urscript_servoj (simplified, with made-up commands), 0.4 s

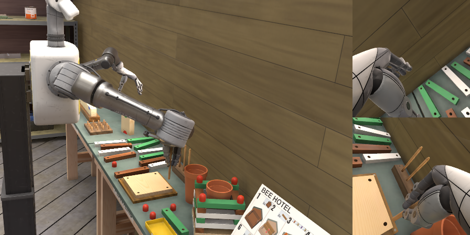R joints 60 48 -79 106 -135 44 -140, 528 -56 156, 1 0 -100, 71 70 1, 0, tips 17 41 134, 24 56 135, 6 58 136, -11 51 132. L joints -10 61 16 134 54 -80 29, 466 488 335, 0 0 -100, -100 0 0, 104, tips 9 10 133, 25 -112 135, 7 -113 135, -11 -113 131. Torso joints 893. Camera -37 -1546 926, 34 88 -33, 94 -34 7
right: servoj([1.0400, 0.8391, -1.3815, 1.8547, -2.3634, 0.7673, -2.4394])
right: rq_move(255)
right: set_thumb([0.017, 0.041, 0.134])
right: set_index([0.024, 0.056, 0.135])
right: set_middle([0.006, 0.058, 0.136])
right: set_ring([-0.011, 0.051, 0.132])
left: servoj([-0.1756, 1.0705, 0.2796, 2.3380, 0.9405, -1.3973, 0.5041])
left: rq_move(0)
left: set_thumb([0.009, 0.010, 0.133])
left: set_index([0.025, -0.112, 0.135])
left: set_middle([0.007, -0.113, 0.135])
left: set_ring([-0.011, -0.113, 0.131])
set_torso([0.893])

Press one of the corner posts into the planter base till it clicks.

right: servoj([1.0158, 0.8268, -1.3993, 1.8316, -2.3799, 0.7383, -2.4534])
right: set_thumb([0.016, 0.048, 0.132])
right: set_index([0.024, 0.054, 0.135])
right: set_middle([0.006, 0.052, 0.133])
right: set_ring([-0.011, 0.052, 0.132])
left: servoj([-0.1762, 1.0705, 0.2800, 2.3391, 0.9399, -1.3975, 0.5046])
